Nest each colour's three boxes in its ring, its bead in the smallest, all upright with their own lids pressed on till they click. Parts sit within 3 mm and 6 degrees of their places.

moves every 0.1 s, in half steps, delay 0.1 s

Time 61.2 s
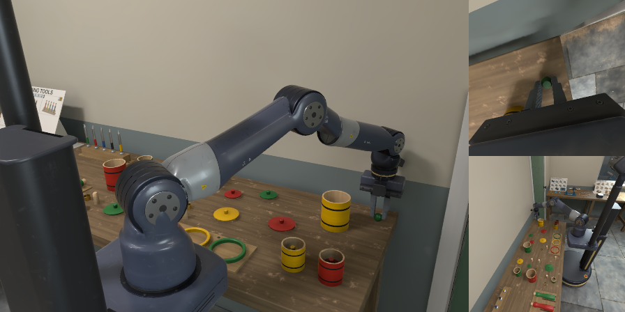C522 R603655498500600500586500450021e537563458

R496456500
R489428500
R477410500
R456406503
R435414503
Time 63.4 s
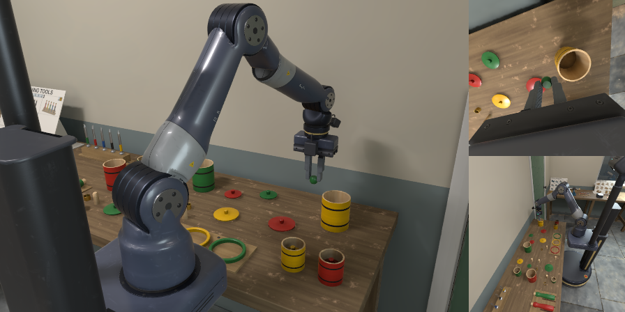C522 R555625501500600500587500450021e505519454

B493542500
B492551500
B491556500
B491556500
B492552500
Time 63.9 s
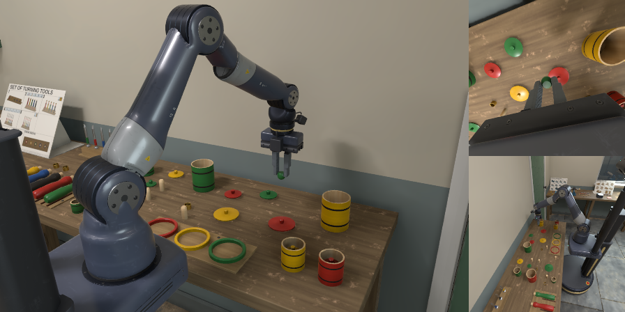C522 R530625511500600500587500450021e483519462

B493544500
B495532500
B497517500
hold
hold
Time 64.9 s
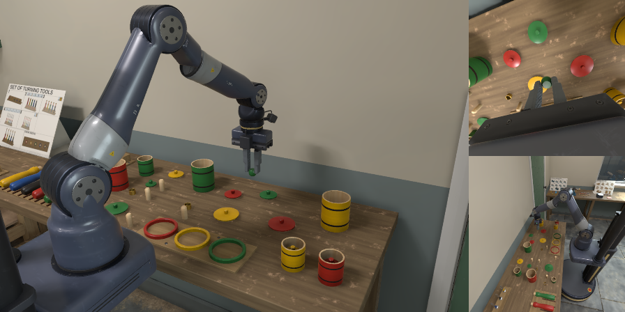C522 R510625517500600500586500450021e461518469

R411504503
R398504504
R396504503
R394504503
R396506503
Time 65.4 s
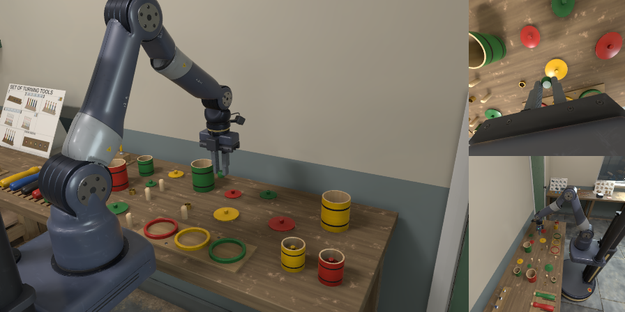C522 R486627519501600500587500450021e451512469

R395506505
R396506503499500502500
R396506503
R396504503
R393504505
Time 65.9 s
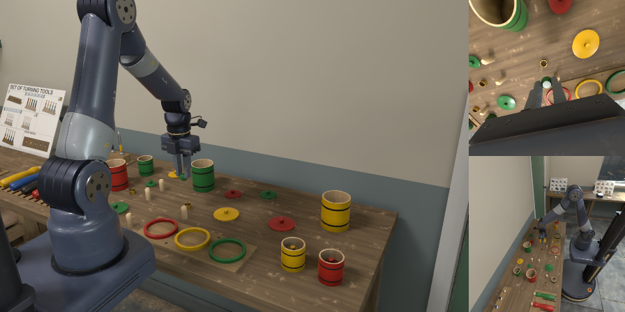C522 R454629520500600500587500450021e435508468

R393506505
R396506503
R395506505
R395506505
R395506505
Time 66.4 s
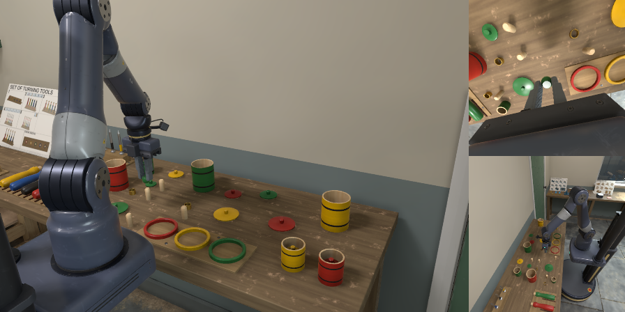C522 R425631522500600500587500450021e422507469

R395506505
R397506506
R395506505
R398508504
R400508505
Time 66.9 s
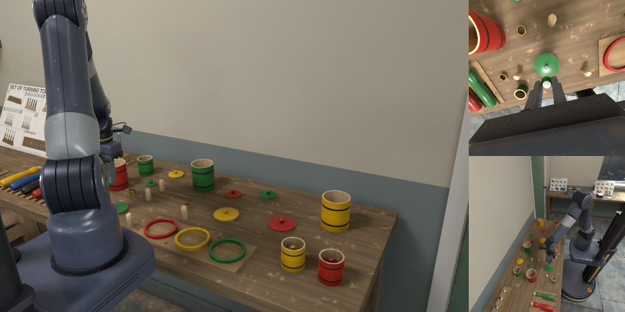C522 R399633523500600500587500450021e412508472

R404510504
R415512504500500500500
R428516505
R445520503
R465522502
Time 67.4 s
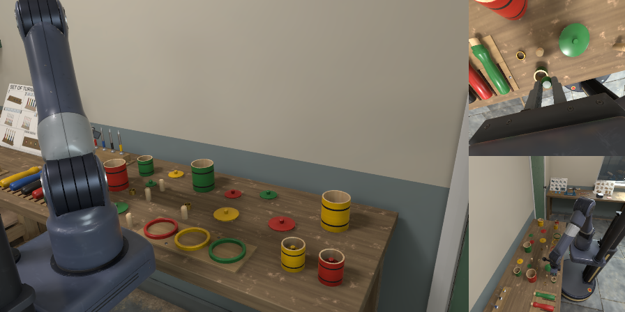C522 R376637524501600500587499450021e399513475

R483520500
R496518499
R501510498
hold
hold
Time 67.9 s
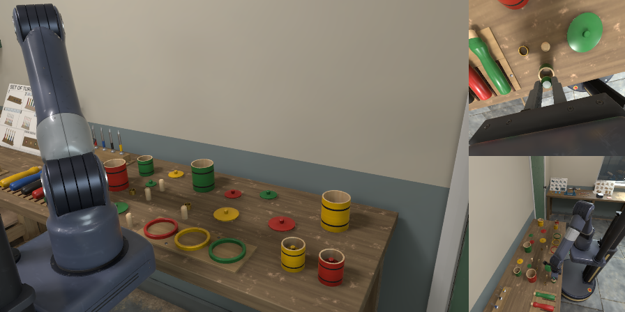C522 R372641525500600500587500450021e395516479

hold
hold
R503500499
R504500500
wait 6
R500506500
R500514500
R500522500
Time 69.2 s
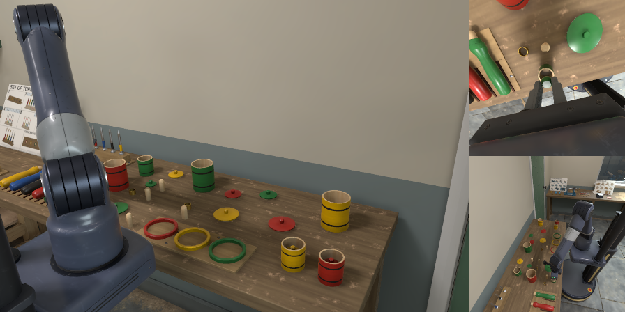C522 R372642525500600500587500450021e395516479

R500526500
R502526501
R503520499
R501514498
R501510498
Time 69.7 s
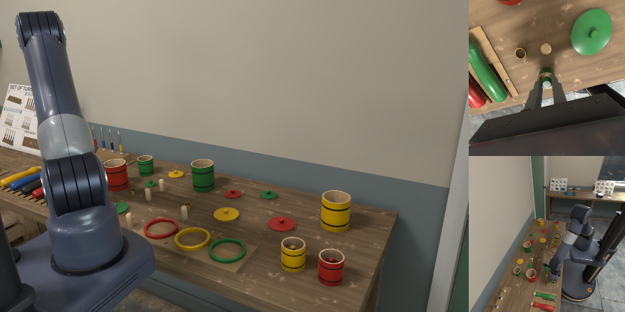C522 R372649525500600500587500450021e393521484

hold
hold
hold
R501500498500500500512
hold
hold
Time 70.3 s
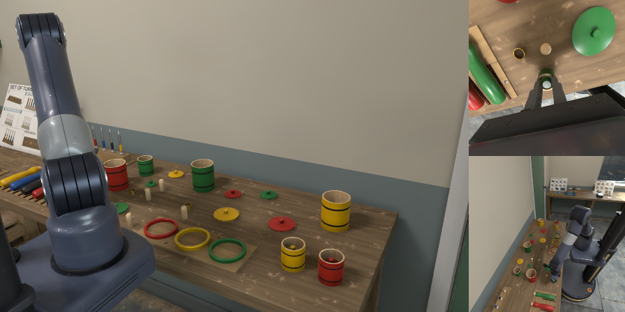C522 R372650525500600500587500450023e393521484

hold
hold
hold
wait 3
R503480499
R503460499
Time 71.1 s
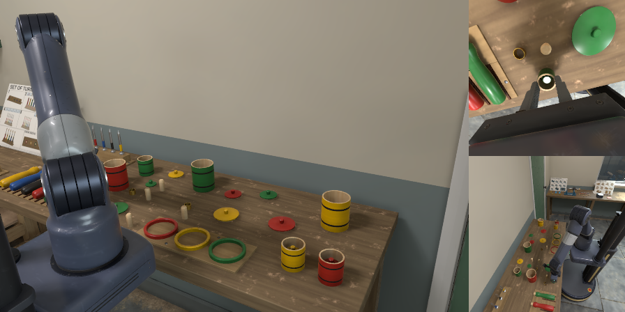C522 R372650525500600500587500450033e393521484

R509436505
R518422513500500500492
R538430529
R558450545
R574474558
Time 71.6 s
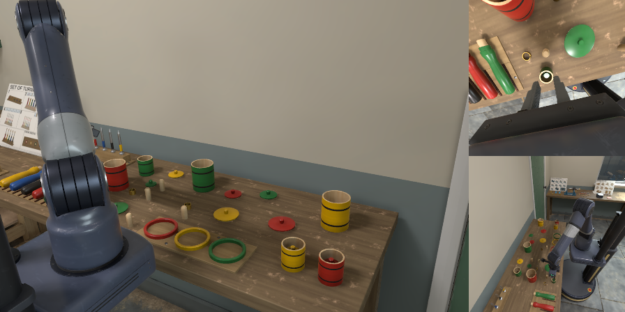C522 R378633530500600501587500450025e402513477

R580492565
R582500565
R582500565500500500500
R585500564
R585502564
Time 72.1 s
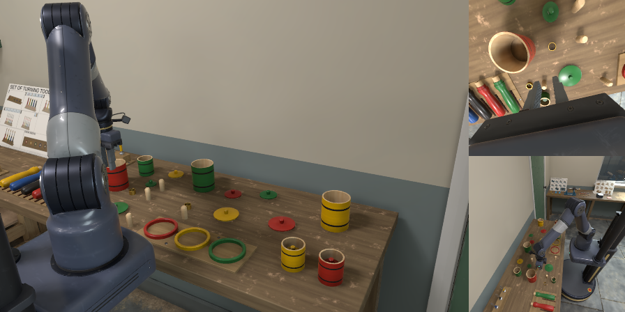C522 R400631548500600500587500450025e412518486

R579504562
R574510558
R563522547
R549534535
R531540520
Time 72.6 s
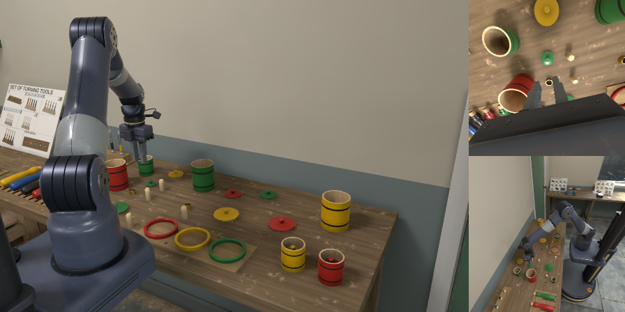C522 R419634563500600499586500450025e420525495

R514540508
R506532502
R503520499
R501508498
hold
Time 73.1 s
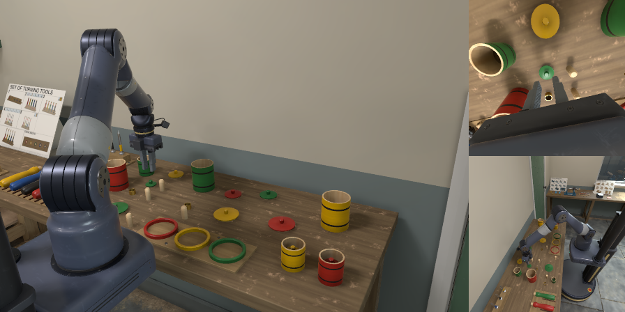C522 R423643566500600500587500450025e422532501

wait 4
R500498496
hold
hold
hold
R501508496
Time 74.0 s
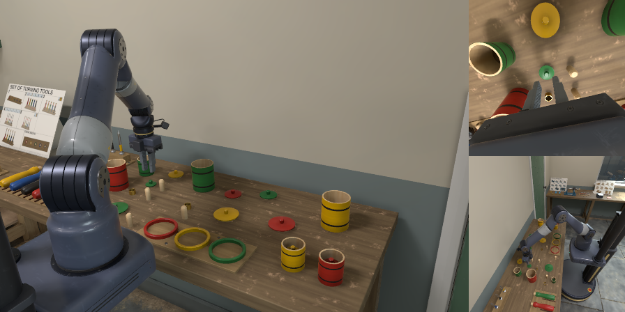C522 R423644566500600500587500450025e422532501

R501518496
R501530496
R501538496
R501538496
R501532498
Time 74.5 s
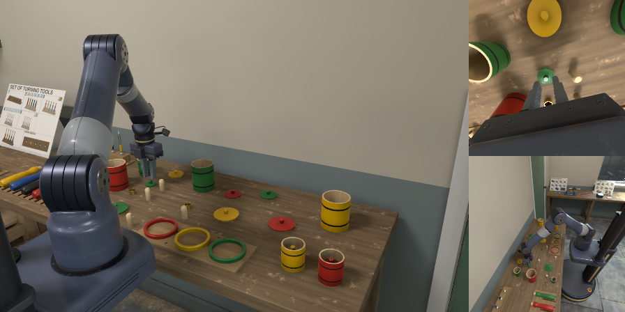C522 R423652565500600500587500450025e422536504

R501522498
R499514497
R501506498
R501500498
hold
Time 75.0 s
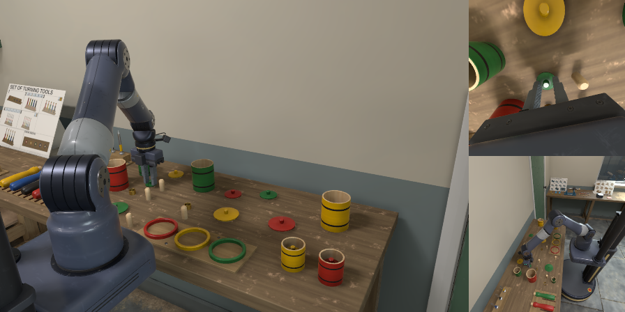C522 R423656566500600500587500450025e422539506

R501498498500502500475
hold
hold
hold
hold
hold
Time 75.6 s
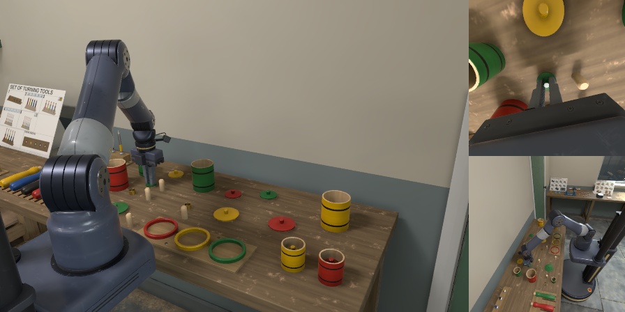C522 R423656566500600500586500449011e422539506

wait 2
R501480496
R501456496
R499426497
R494410493
R479408477
R464422459
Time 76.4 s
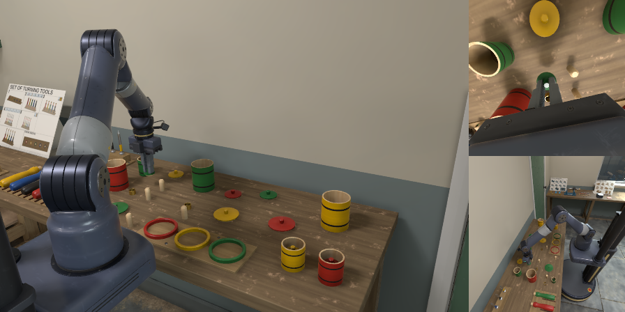C522 R422642565500600500586500449011e421531500

R445448441
R431474429
R423488422
R423494422
R421496425
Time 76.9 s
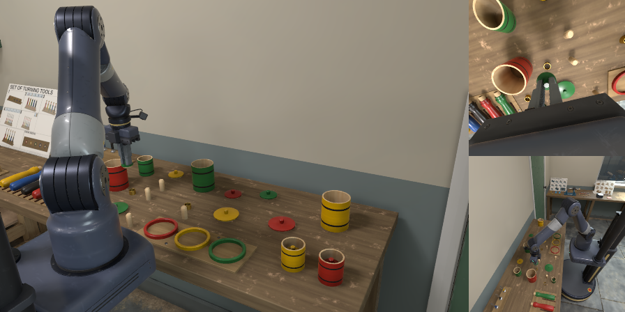C522 R406630549501600500586499449011e414517486

R418496428
R417496432
R417498437
R423506449
R435516463
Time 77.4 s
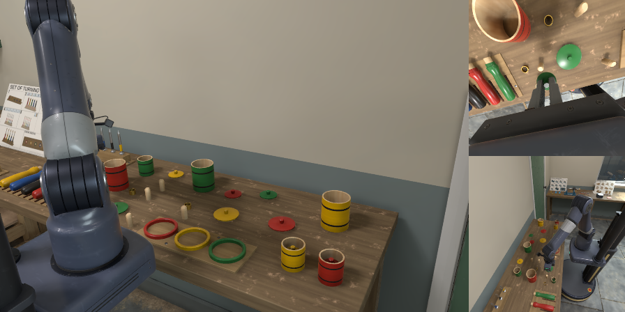C522 R384630530501600500586500449011e404511475

R455528479
R475536488
R489532496
R499522497
hold
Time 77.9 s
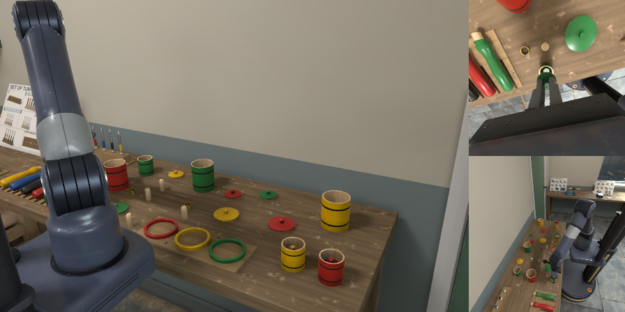C522 R372637525500600500586500449011e397514477

R503502499
hold
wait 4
R502498501
hold
hold
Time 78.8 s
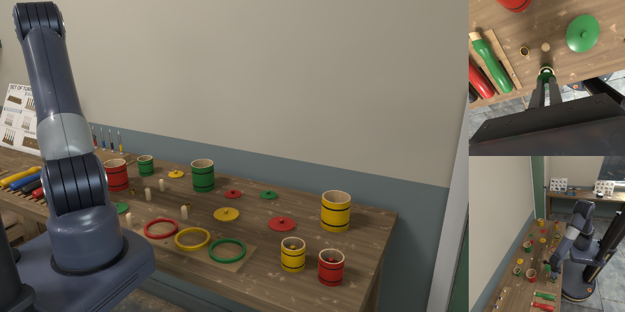C522 R372639525500600500586500449011e396515477

R501500498
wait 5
R501506498
R500516496
R500526496
R501532498
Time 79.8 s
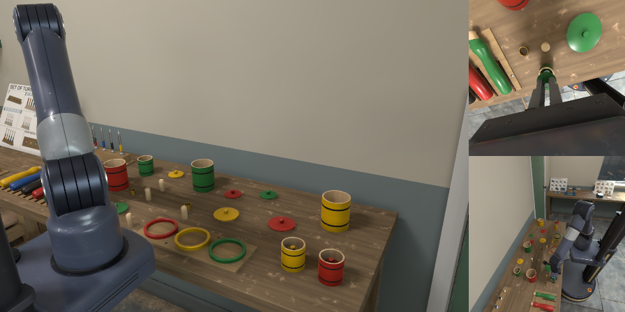C522 R372641525500600500586500449011e396516479

R501528498
R501518498
R501514498
R503510499
R503510499
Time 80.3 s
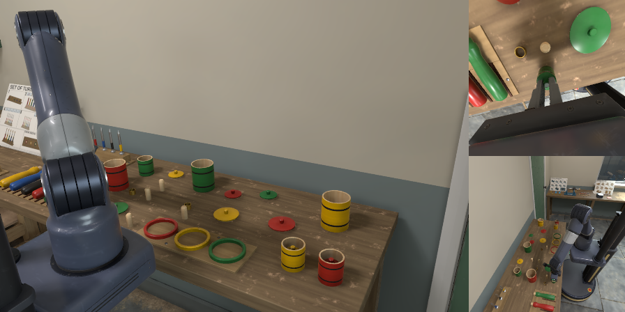C522 R372648525500600500586500449011e394519482

R501510498
R501512498
R501512498
R501512498
R501512496500498500500
hold
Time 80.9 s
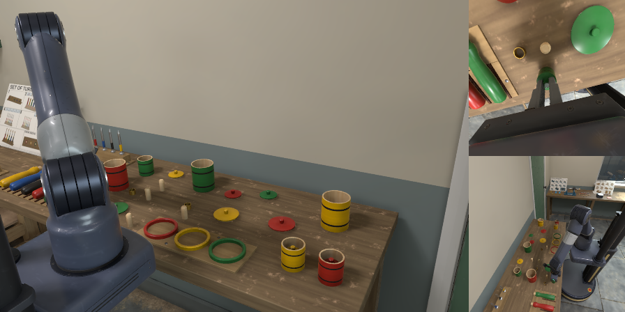C522 R372649525500600500586500449011e393521484

hold
R503494497
R503472499
R500438500
R500412500
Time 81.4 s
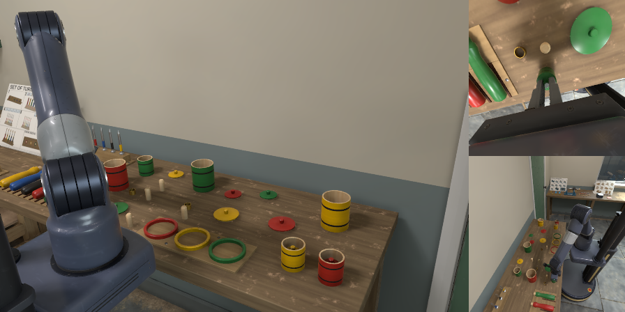C522 R372647525500600500587500450011e394519482

R506402507
R513404518
R524424537
R536448558
R546476575
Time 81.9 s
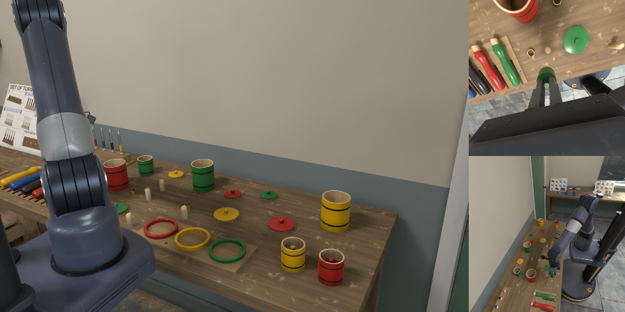C522 R375623529500600500586500450011e401510471

R554494584
R557500588
R557502588
R556504590502500501500
R556504590
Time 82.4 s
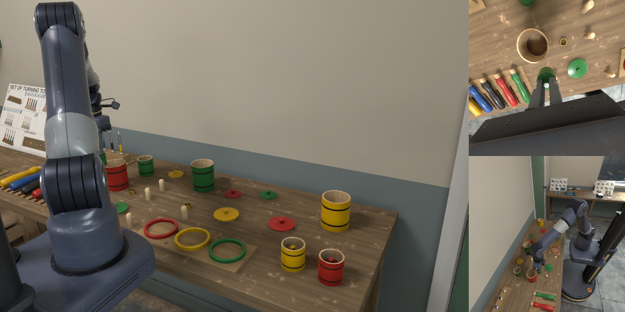C522 R390620555500600499586500450011e408519487

R557502588
R557502588
R554504584
R551504579
R546506571
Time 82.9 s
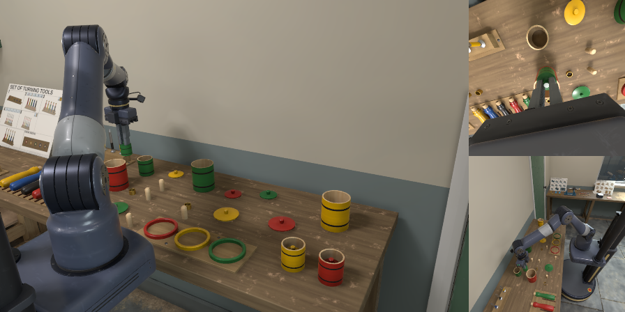C522 R404621577500600500586500450011e413531499

R538512559
R529520543
R517524528
R508522512
R504516501
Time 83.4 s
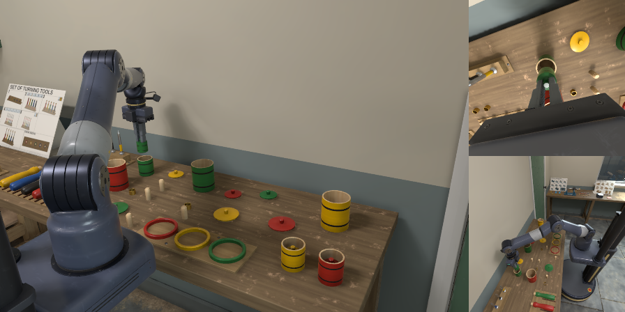C522 R413625592500600500586500450011e417546510

R501508498
R501502498
hold
hold
hold
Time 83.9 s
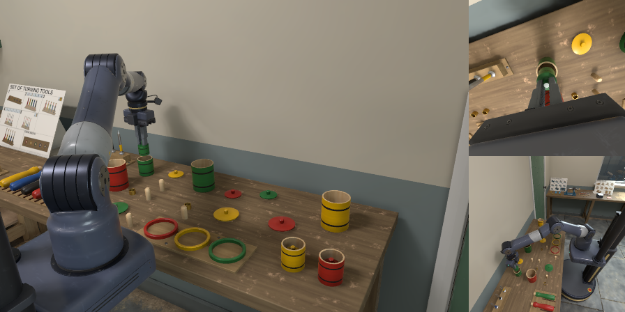C522 R413628592500600500586500450011e417548511

hold
R500496496
hold
hold
hold
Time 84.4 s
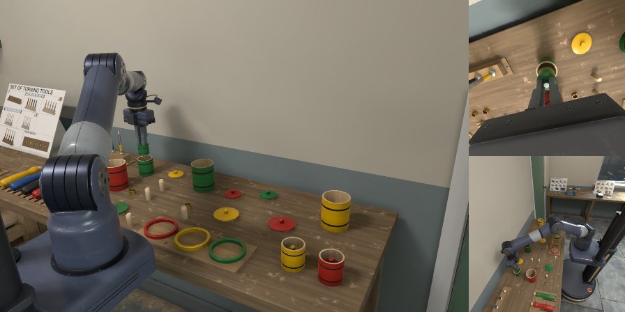C522 R413628592500600500586500450011e417548511

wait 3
R501510498
R503522499
R503540499
R501550498
R500552496
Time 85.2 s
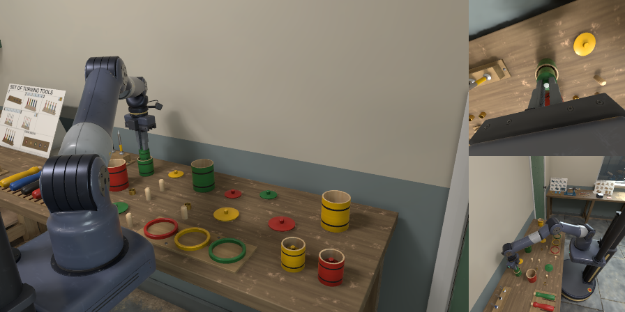C522 R413635592500600500586500450011e417550512

R501546498
R501540498
R501532498
R501520496
R501512496
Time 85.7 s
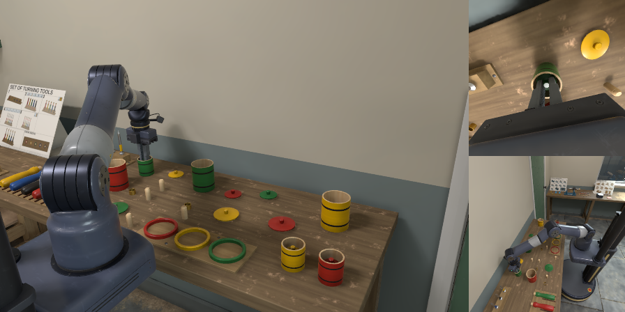C522 R413647592500600500586500450011e417556514

hold
R501500498
hold
hold
R499500497500500500510
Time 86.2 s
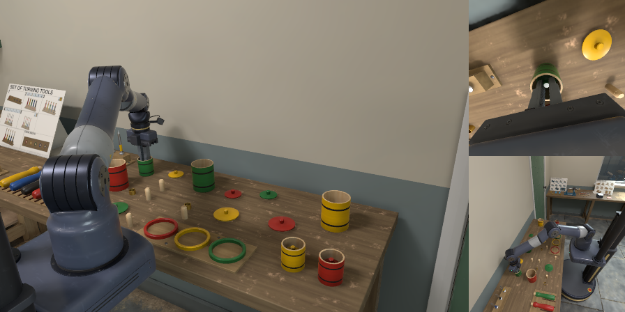C522 R413647592500600500586500450011e417557515

R499500497500500500506
hold
R501500496
hold
hold
R501484498
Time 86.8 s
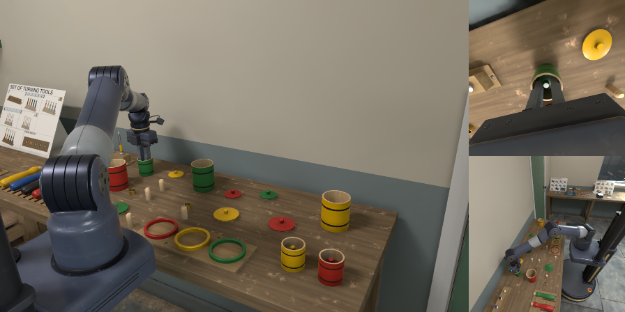C522 R413648592500600500586500450017e417557515

R501466496
R508450497
R520446493
R546458485
R570474479500500500507
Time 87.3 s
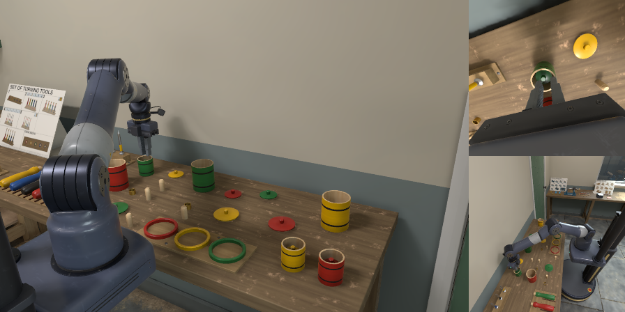C522 R416637592500600500586500450017e418551513

R583492478
R583502478
R575510477
R563514481
R544522485
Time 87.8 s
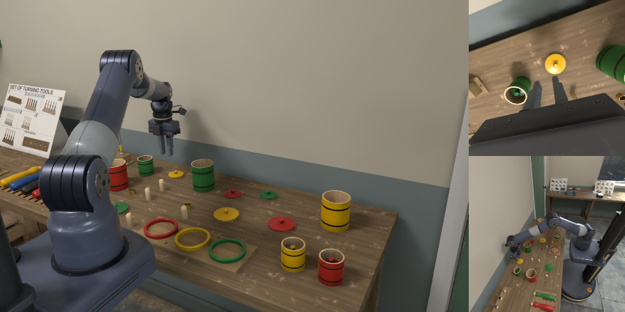C522 R437638586500600500586500450024e428546509

R530526490
R515522495
R506516496
R501508496
hold
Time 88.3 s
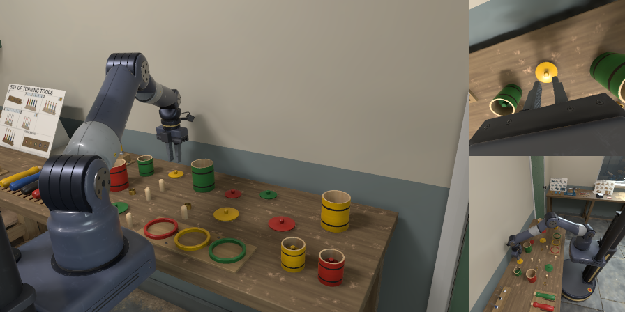C522 R443644585500600500586500450024e432548510

hold
R499506497
R501518498
R501530496
R501538496
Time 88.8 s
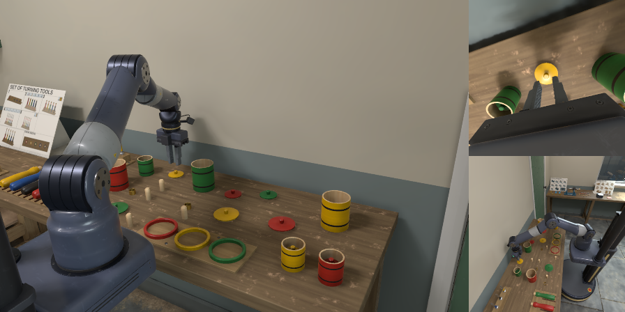C522 R443647585500600500586500450024e432549511

R501538496
R501530498
R501522498
R499514497
hold
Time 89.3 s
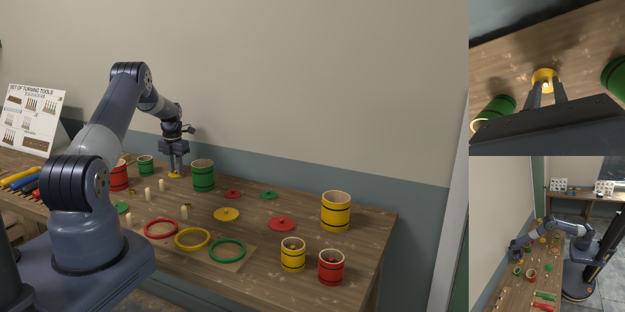C522 R443656585500600500586500450024e433554513

R501500498
R501500498500500500475
hold
hold
hold
hold
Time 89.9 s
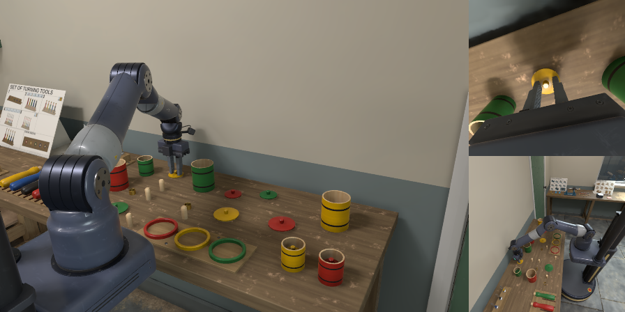C522 R443656585500600500586500450024e433555513

hold
hold
hold
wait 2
R501482498
R501460498
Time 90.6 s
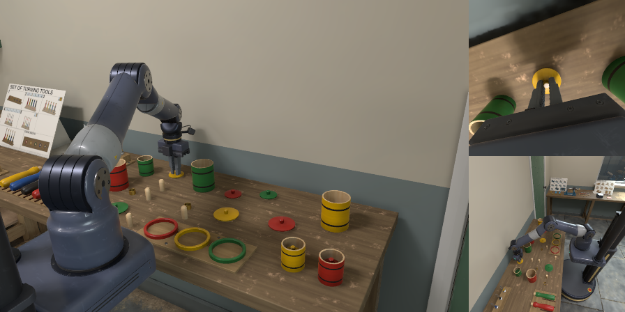C522 R443656585500600500586500450011e433555513

R501430498
R503410497
R510404485
R520412471
R534432449
